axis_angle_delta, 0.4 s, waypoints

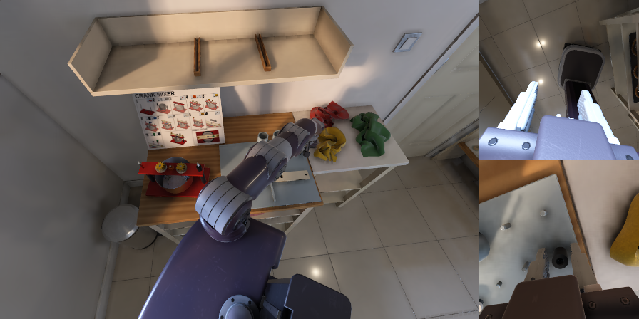R -92 -739 29, 5 -13 -99, -93 -37 0, 34. L 259 249 293, 0 0 -100, 0 -100 0, 60. Base. Head -67 58. Camera -34 -66 894, 21 -48 -85, -92 -40 0

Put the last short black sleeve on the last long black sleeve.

right position: 0.0 0.0 0.5; rotation: 0.90 -0.44 0.04 0.1; gripper: 0.0
left position: 0.0 0.0 0.0; rotation: -0.23 0.97 -0.06 0.1
base: 0.0 0.0 0.0
head: 0.1 0.0
